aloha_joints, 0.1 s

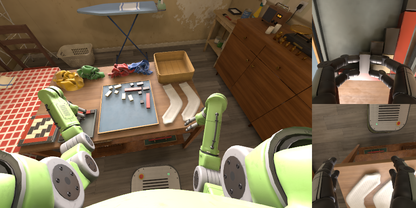R joints 18 -39 64 89 65 -154 -42, 359 -284 71, 0 0 -100, 0 100 0, 126, tips 18 -74 147, 18 74 147, -18 74 147, -18 -74 147. L joints 35 22 17 68 129 136 9, 492 483 31, 0 0 -100, -9 100 0, 20, tips 18 19 130, 18 -17 131, -18 -17 131, -18 19 131. Torso joints 688. Base. Camera 103 -4 741, 55 -4 -84, -8 -100 0
[0.609, 0.390, 0.292, 1.179, 2.256, 2.371, 0.163, 0.16, 0.018, 0.019, 0.130, 0.018, -0.017, 0.131, -0.018, -0.017, 0.131, -0.018, 0.019, 0.131, 0.305, -0.678, 1.124, 1.562, 1.136, -2.685, -0.741, 1.00, 0.018, -0.074, 0.147, 0.018, 0.074, 0.147, -0.018, 0.074, 0.147, -0.018, -0.074, 0.147, 0.688, 0.000, 0.000, 0.000]

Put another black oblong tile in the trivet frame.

[0.609, 0.387, 0.293, 1.182, 2.256, 2.371, 0.163, 0.18, 0.018, 0.021, 0.130, 0.018, -0.018, 0.131, -0.018, -0.018, 0.131, -0.018, 0.020, 0.131, 0.306, -0.678, 1.124, 1.562, 1.136, -2.685, -0.741, 1.00, 0.018, -0.074, 0.147, 0.018, 0.074, 0.147, -0.018, 0.074, 0.147, -0.018, -0.074, 0.147, 0.688, 0.000, 0.000, 0.000]
